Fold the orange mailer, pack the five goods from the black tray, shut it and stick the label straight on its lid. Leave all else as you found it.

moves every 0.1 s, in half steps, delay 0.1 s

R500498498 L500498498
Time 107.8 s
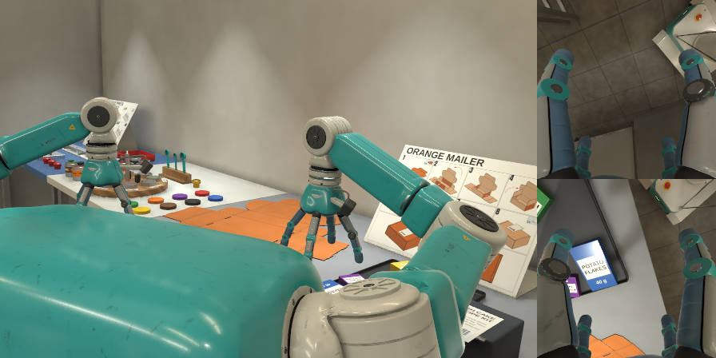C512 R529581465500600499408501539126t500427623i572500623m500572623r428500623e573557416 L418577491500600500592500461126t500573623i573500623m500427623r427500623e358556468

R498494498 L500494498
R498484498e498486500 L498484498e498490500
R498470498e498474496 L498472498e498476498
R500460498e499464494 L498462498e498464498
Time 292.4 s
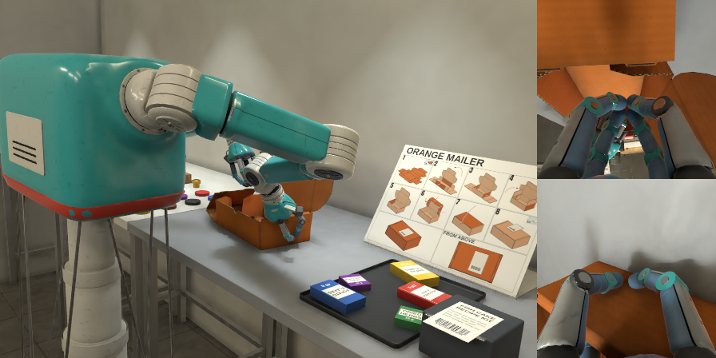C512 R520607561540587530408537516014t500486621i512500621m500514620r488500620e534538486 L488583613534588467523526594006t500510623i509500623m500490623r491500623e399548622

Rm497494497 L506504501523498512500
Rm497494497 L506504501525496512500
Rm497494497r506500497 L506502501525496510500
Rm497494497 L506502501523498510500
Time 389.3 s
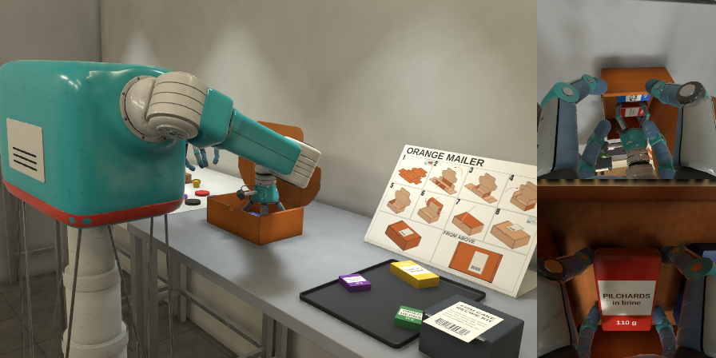C512 R501610582500600500505500600086t500451623i551500623m500550623r450500623e517548512 L451571620534593486502514599056t500535623i535500623m500465623r465500623e368553631

Rt500488500i511500500m500511500r489500500
Rt500479499i522500499m500522499r478500499
R498496500t500482500i521500499m500521499r478500499
Rt500491501i512500500m500513500r487500500
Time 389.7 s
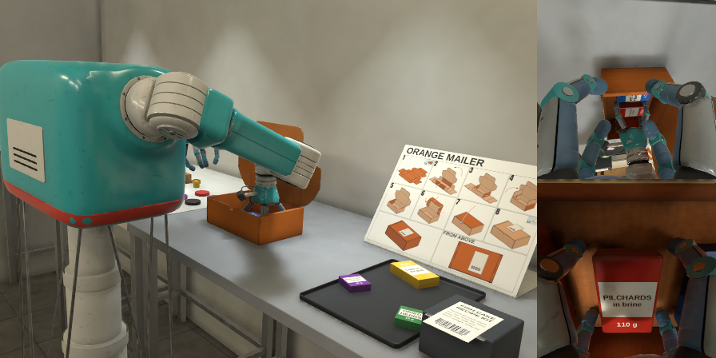C512 R501610582500600500505500600117t500435623i566500623m500565623r435500623e517548512 L451571620534593486502514599056t500535623i535500623m500465623r465500623e368553631

Rt500496500i503500500m500504500
Rt500498500m500499501
hold
Rm500499500
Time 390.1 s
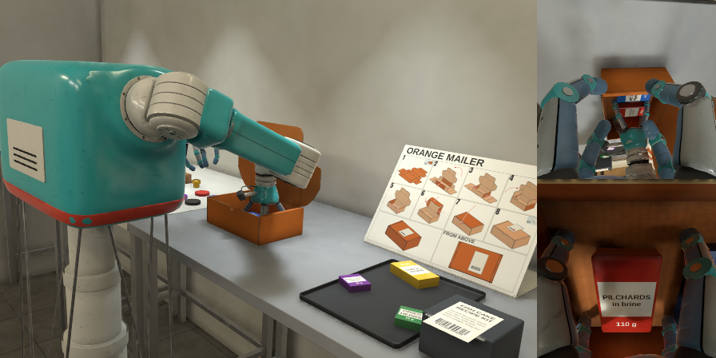C512 R501610582500600500505500600126t500428623i573500623m500573623r427500623e517548512 L451571620534593486502514599056t500535623i535500623m500465623r465500623e368553631

hold
hold
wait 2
R500490498
R500456498e512474503
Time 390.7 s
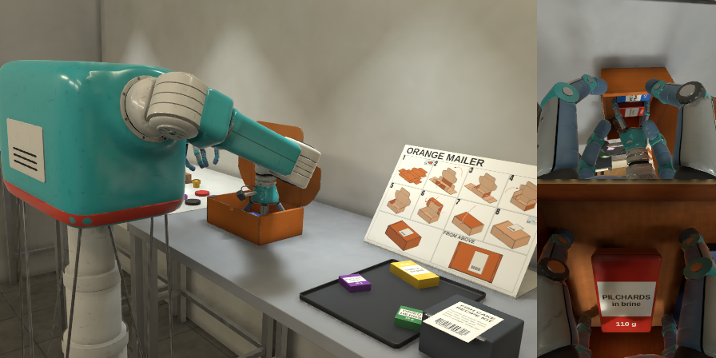C512 R501610582500600500505500600126t500427623i573500623m500573623r427500623e517548512 L451571620534593486502514599056t500535623i535500623m500465623r465500623e368553631

R500422498
R503410492500498500500
R507416487500494500500
R520430476500488500500
